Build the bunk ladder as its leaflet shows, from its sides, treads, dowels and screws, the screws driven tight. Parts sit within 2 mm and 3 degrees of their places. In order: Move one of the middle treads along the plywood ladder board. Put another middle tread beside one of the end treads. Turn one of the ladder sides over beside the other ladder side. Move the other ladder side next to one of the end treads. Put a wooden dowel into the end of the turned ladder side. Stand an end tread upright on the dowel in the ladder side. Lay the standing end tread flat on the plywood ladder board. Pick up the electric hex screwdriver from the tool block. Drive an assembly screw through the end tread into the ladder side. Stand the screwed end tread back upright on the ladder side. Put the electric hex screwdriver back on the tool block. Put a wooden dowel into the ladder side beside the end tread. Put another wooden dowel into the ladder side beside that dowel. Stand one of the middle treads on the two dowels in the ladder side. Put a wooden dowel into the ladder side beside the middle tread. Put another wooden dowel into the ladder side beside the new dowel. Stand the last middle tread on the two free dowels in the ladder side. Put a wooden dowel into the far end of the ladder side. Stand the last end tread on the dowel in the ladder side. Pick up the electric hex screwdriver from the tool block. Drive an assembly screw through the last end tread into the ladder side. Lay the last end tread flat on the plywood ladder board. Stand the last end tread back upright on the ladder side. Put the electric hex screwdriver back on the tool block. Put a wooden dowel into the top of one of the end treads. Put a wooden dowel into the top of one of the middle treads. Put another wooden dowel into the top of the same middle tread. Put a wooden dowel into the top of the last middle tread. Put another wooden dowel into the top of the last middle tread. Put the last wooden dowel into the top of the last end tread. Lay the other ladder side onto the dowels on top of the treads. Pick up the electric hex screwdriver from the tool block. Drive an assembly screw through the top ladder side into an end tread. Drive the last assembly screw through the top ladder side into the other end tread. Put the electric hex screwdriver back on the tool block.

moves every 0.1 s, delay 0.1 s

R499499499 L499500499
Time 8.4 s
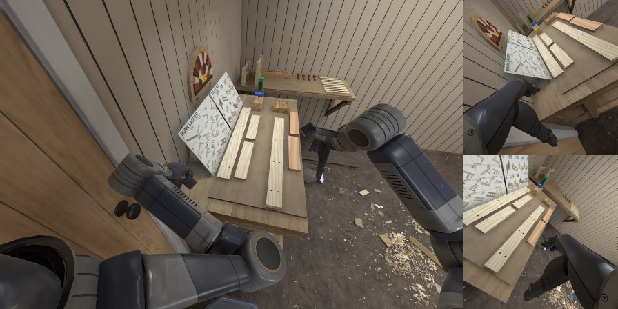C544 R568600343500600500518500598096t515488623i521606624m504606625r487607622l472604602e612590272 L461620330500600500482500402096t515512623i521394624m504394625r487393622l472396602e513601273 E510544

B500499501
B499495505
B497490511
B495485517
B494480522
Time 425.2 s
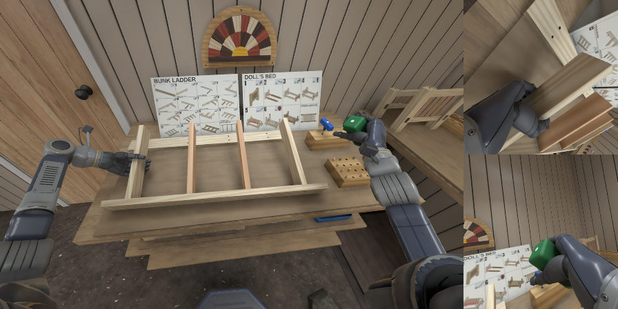C546 R587583360473540588557433548017t511513628i524548612m505541615r488547616l463584609e606617235 L417624361599508511511406469034t515477622i521424624m504432625r488427621l473417608e393601272 E496545

R460512489496494483500e502499501 L500510504492500500500
R459512488496494483500e503498503 L500506502495500500500
R458512487496495482500e503498506 L500501501
R457512486496495482500e503498509 L500498500500501501500
R456512484496494482500e504498513
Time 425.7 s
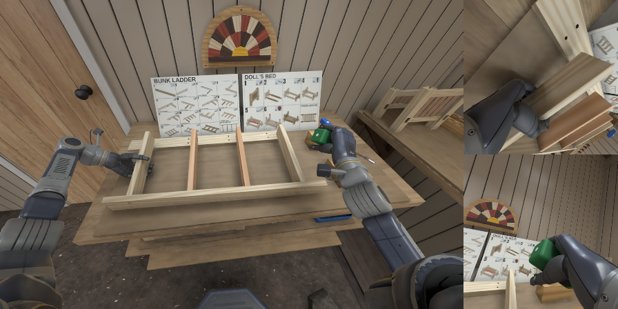C546 R565591354481553582528423557017t511513628i524548612m505541615r488547616l463584609e605617236 L417629363599508510510402481034t515477622i521424624m504432625r488427621l473417608e395597278 E496545

R455512483496494482500e504498518 L500498498t503451478r501510497l501506501
R454512482495494482500e503499524
R453512481495493483500e500501530
R452513480495493483500e496503535
R452512479496493483500e490506539
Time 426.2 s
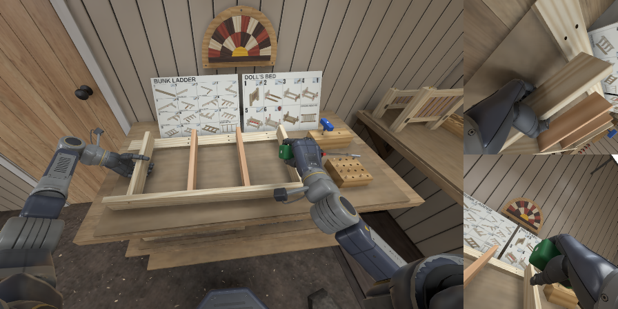C546 R541599345491564576496423564017t511513628i524548612m505541615r488547616l463584609e605619249 L417629363599508510510402481034t515477622i521424624m504432625r488427621l473417609e395597278 E496545

R452512478496493484500e482509542
R452512477495493484500e474512542
R452512476495492484500e466513539
R452512475495491485500e460514535
R452512474494491486500e455514531
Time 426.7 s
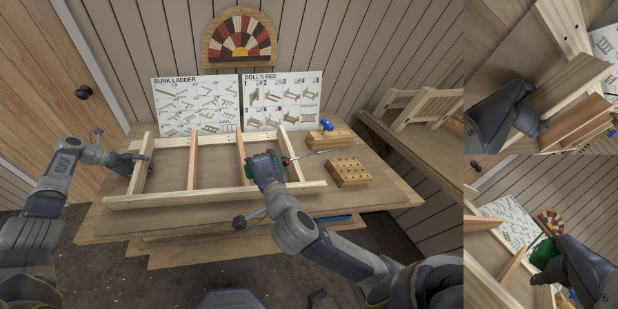C546 R514606334501571570465434567017t511513628i524548612m505541615r488547616l463584609e589625269 L417629363599508510510402481034t515477622i521424624m504432625r488427621l473417609e395597278 E496545

R453511474494490486500e452511527
R453511473495489487500e454507525
R453512472495489488500e455502525
R454512472495489488500e457497524
R454511472495488489500e458493523
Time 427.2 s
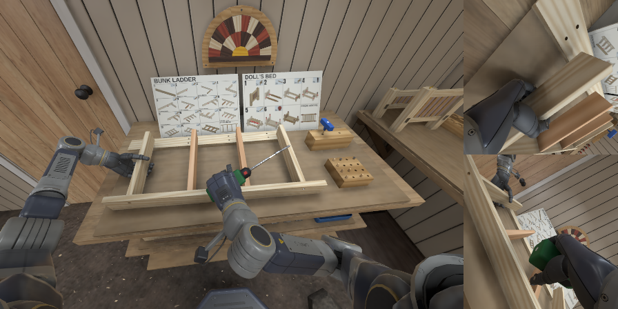C546 R489613320508577564439453564017t511513628i524548612m505541615r488547616l463584609e564628282 L417629363599508510510402481034t516477622i521424624m504432625r488427621l473417609e396597278 E496545

R455511471495487490500e460491520
R456512470494486491500e462490516
R457513469494485492500e466491512
R459513469494485493500e468491508
R460514469494485494500e472492505 Ll502505500
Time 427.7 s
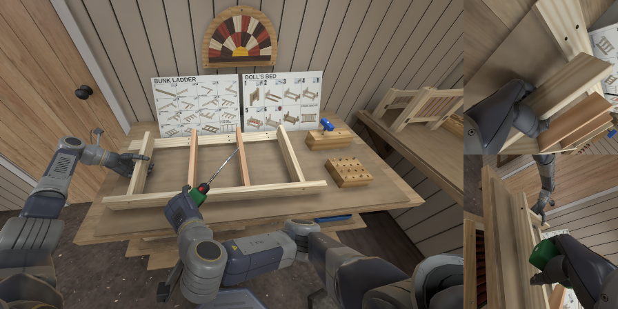C546 R465621305507582557418472549017t511513628i524548612m505541615r488547616l463584609e544623290 L417629363599508510510402481034t516477622i521424624m504432625r488427621l473417609e396597278 E496545

R460515469494484495500e475492502
R462517468494483496500e479494500
R463518468494482497500e483496499
R465519468494482499500e488498498
R467520468494482501500e492500497
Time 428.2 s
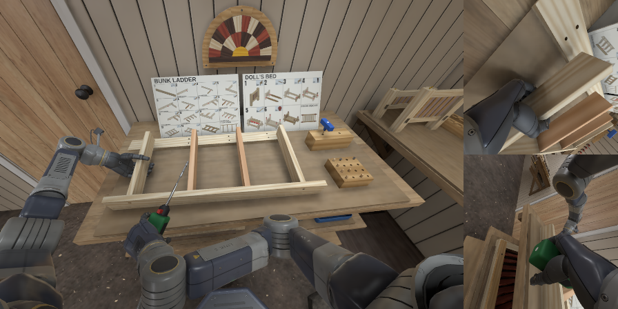C546 R443631288499587549404485524017t511513628i524548612m505541615r488547616l463584609e533620290 L418629363599508510510402481034t516477622i521424624m504432625r488427621l474417608e396597278 E496545

R470522467494482503500e496502496
R472524467494483505500e499504495
R475527467494484506500e502506493
R477529466494484508500e505508492
R480529467494485509500
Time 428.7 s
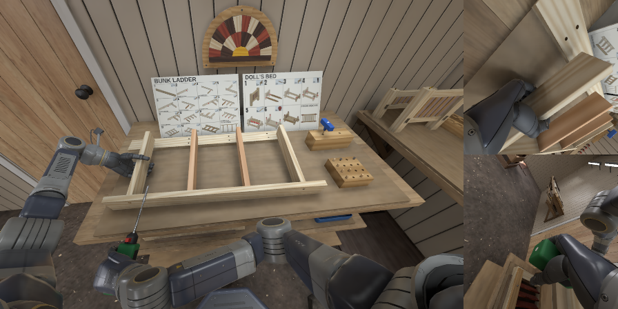C546 R426645271480591536402480496017t511513628i524548612m505541615r488547616l463584609e531622286 L418629364599508510510402481034t516477622i521424624m504432625r488427621l474417608e396597278 E496545

R484528471494487509500
R489520483495490508500
R493510495497494506500
R497502503499497503500
R499498505
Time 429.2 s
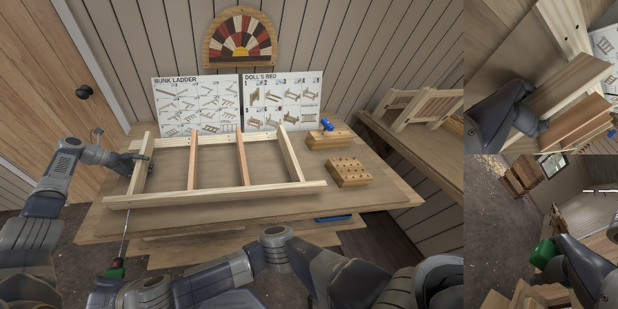C546 R418657261464590523407468481017t511513628i524548612m505541615r488547616l463584609e534625284 L418629364599508510510402481034t516477622i521424624m504432625r488427621l474417608e396597278 E496545

R501496504 Lr501510497l500505501
hold
hold
hold
hold
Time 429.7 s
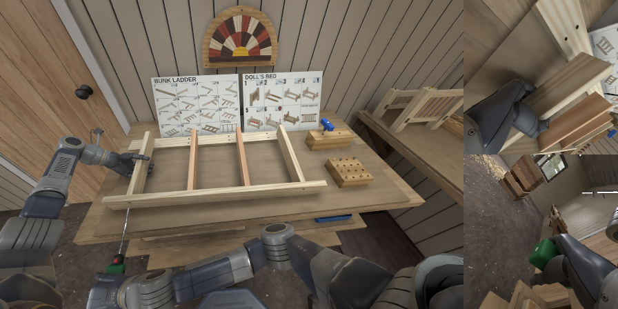C546 R418656263463590523408467480017t511513628i524548612m505541615r488547616l463584609e534624285 L418629364599508510510402481034t516477622i521424624m504432625r488427620l473417609e396597278 E496545

hold
hold
hold
R503497502501499500500
R503495505
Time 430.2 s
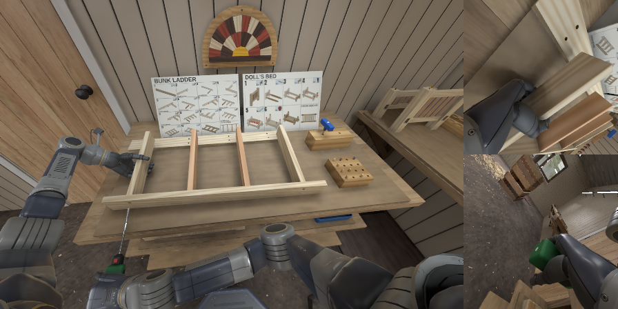C546 R418656263463590523408467480017t511513628i524548612m505541615r488547616l463584609e534624285 L418629364599508510510402481034t516477622i521424624m504432625r488427620l473417609e396597278 E496545

R502495507
R501497506
R501497505
R500497504
R500495504499500500500
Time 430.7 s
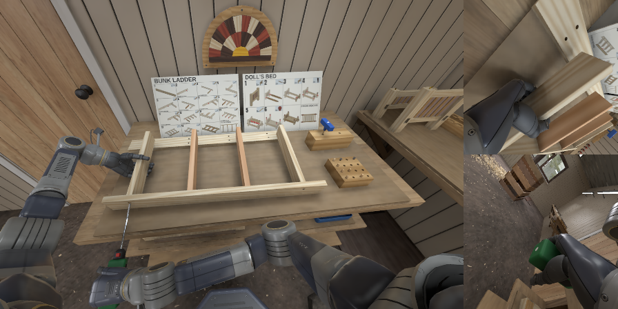C546 R418655266463590523408467479017t511513628i524548612m505541615r488547616l463584609e535623287 L418629364599508510510402481034t516477622i521424624m504432625r488428620l473418609e396597278 E496545

R500492504497500499500
R500488504495500499500 L502498497500500501500
R499486505494500500500
R500486501493500500500
R500486499493500499500e496489511
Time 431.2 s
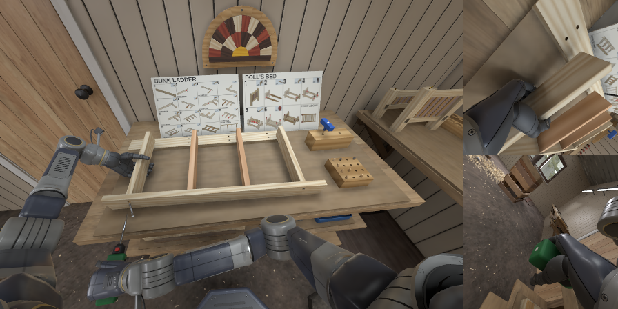C546 R418650268464592514408466482017t512513628i524548612m505541615r488547616l463584609e534620291 L418629363599508510510402481034t517477622i521424624m504432624r488428620l473418609e396597278 E496545

R501490499e497491509
Re498496504
hold
hold
R501497495
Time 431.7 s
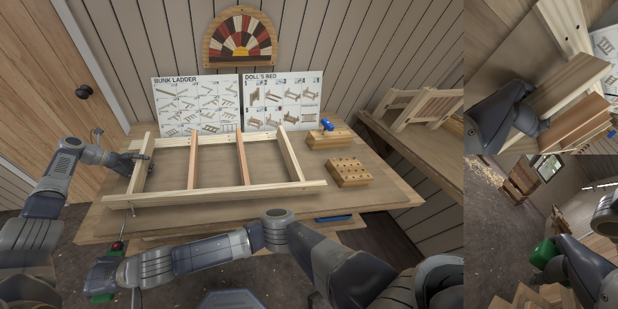C546 R418648268464593511407466483017t512513628i524548612m505541615r488547616l463584609e533618293 L418629363599508510510402481034t517477622i521424624m504432624r488428620l473418609e396597278 E496545

R502496491
R505493487
R509489486499501501500
R518482495497502501500
R527476509495503501500
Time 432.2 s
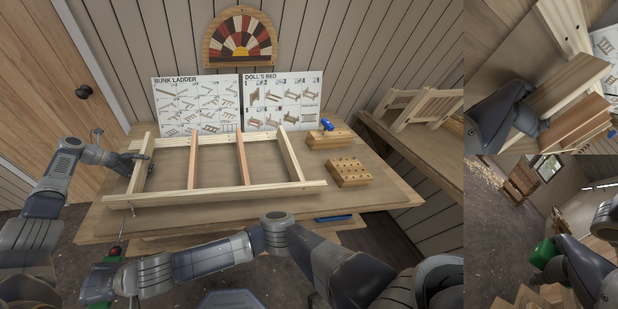C546 R420645263464593510407465485017t512513628i524548612m505541615r488547616l463584609e536620291 L418629364599508510510402481034t517477622i521424624m504432624r488428620l473418609e396597278 E496545

R533471519494503502500e532499510
R536468524494504502500e535496511 Lt500451478m501516495l502504500
R538468526493505501500e536496509
R539469526493505501500e536496507
R539471527494505502500e537496504
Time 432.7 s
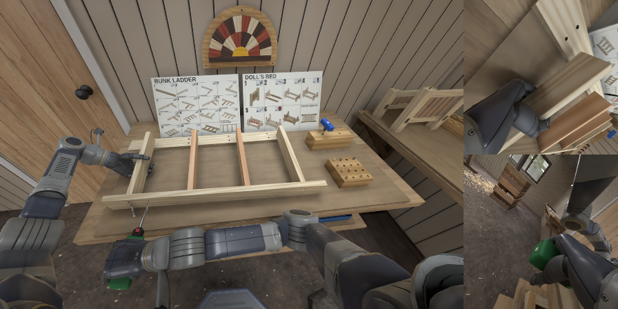C546 R438630274461592501408461497017t512513628i524548612m505541615r488547616l463584609e555620294 L418629363599508510510402481034t516477622i521424624m504432625r488428620l474417608e396598278 E496545

R540472528494506502500e538496500
R541473529494507502500e537496497
R541474529494508502500e536496495
R541475529494508503500e535496492 L501497498
R541476530494509503500e534497490
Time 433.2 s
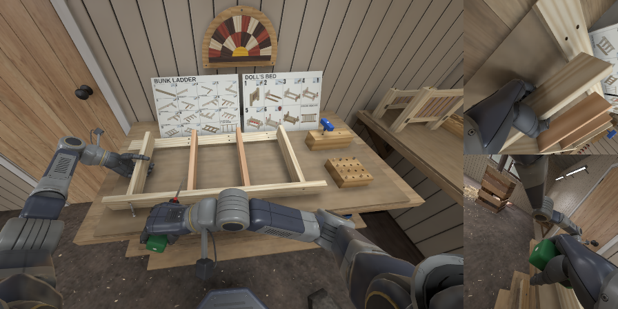C546 R458616290456590496411457513017t512513628i524548612m505541615r488547616l463584609e574619291 L417629363599508510510402481034t516477622i521424624m504432625r488428620l474417608e396598278 E496545

R542478530494510504500e532497486
R542479530494510504500
R543480531495510504500
R543482531495510504500
R543483530495510505500
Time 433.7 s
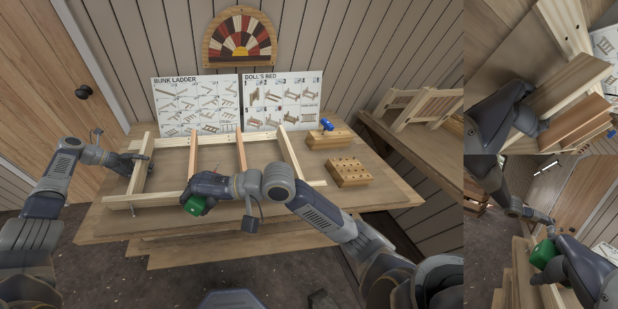C546 R480605307448585495419452534017t512513628i524548612m505541615r488547616l463584609e589619281 L417629363599508510510402481034t516477622i521424624m504432625r488428620l474417608e395597277 E496545

R543484530496511506500e518501479
R543485530496512506500e515501480
R544486530496512506500e511501482
R544487529496511507500e508502483
R543489529496511508500e506502485
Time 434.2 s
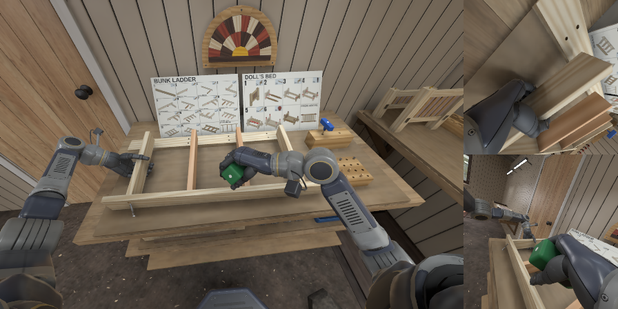C546 R502597324437578500435447554017t512513628i524548612m505541615r488547616l463584609e596621269 L417629363599508510510402481034t516477622i521424624m504432625r488428620l474417608e395597278 E496545

R543490529496512508500 Lt502451478r500509497l500505501
R544490529495512509500
R545490528495511510500
R544491527496511510500
R544492527496512510500e504499495
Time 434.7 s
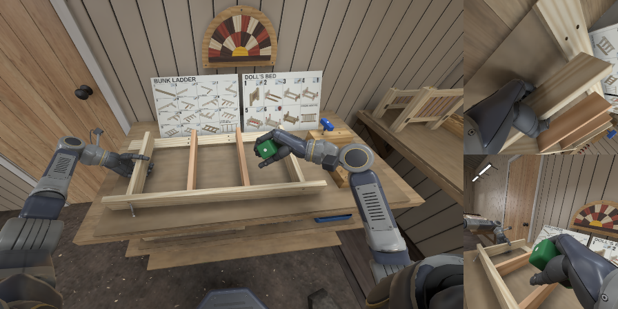C546 R525591341425566508458443571017t512513628i524548612m505541615r488547616l463584609e597623263 L417629363599508510510402481034t516477622i521424624m504432625r488428620l473417609e395597277 E496545

R545492527495512511500e505497497
R546493526495511511500e504497500
R545493526495511512500e503497503
R544493526494511513500e504496505
R544493526494511513500e505494506
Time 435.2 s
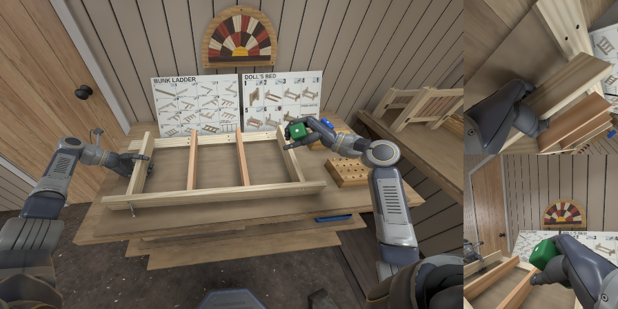C546 R549587357415549519487445583017t511513628i524548612m505541615r488547616l463584609e598621262 L417629363599508510510402481034t516477622i521424624m504432625r488428620l473417609e395597277 E496545

R545493526494510512500
R545493527494510513500
R544493527494511513500
R543493527494511513500
R543493528494510512500e509485513
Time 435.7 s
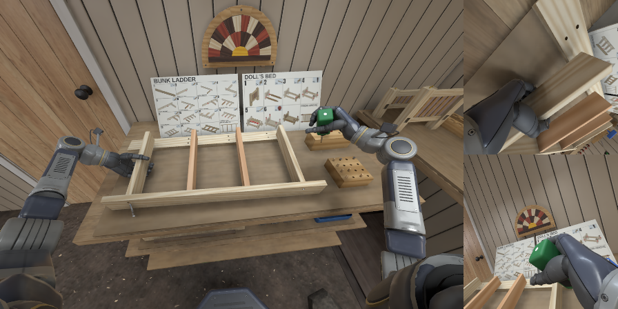C546 R572583373410529532517456588017t511513628i524548612m505541615r488547616l463584609e601617268 L417629363599508510510402481034t516477622i521424624m504432625r488428620l473417609e395597277 E496545

R543493528494510512500
R542493529493511512500
R541493530494512511500
R540493531494512510500
R540493532494511510500e505476521
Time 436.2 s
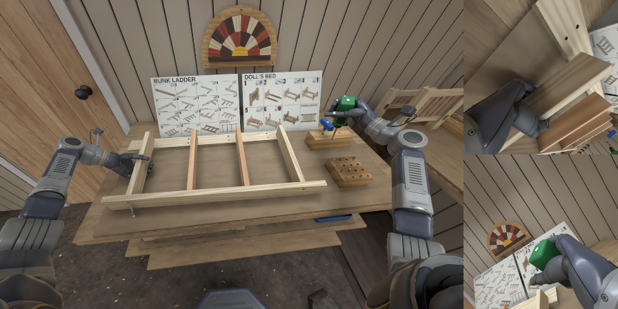C546 R595580391413513547542474587017t511513628i524548612m505541615r488547616l463584609e604608277 L417629363599508510510402481034t516477622i521424624m504432625r488428620l473417609e395597277 E496545

R539493532495512510500e504475523
R537494533496513510500e500475525
R535494533496512509500
R532494530496511507500
R523495522497509505500
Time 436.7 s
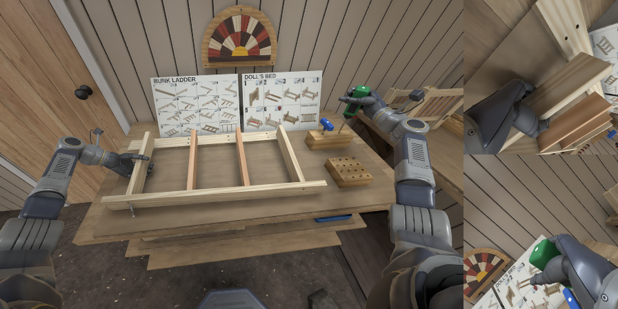C546 R616577410423502563563491577017t511513628i524548612m505541615r488547616l463584609e604594290 L417629363599508510510402481034t516477622i521424624m504432625r488428620l473417609e395597277 E496545

R514496513498506503500
R506497504
R501497499
R499498498499501499500
hold
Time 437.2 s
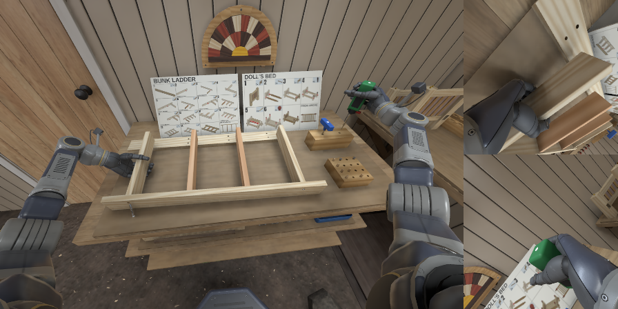C546 R622576416427500569569496573017t511513628i524548612m505541615r488547616l463584609e603589294 L417629363599508510510402481034t516477622i521424624m504432625r488428620l473417609e395598277 E496545

hold
hold
hold
hold
R498497496
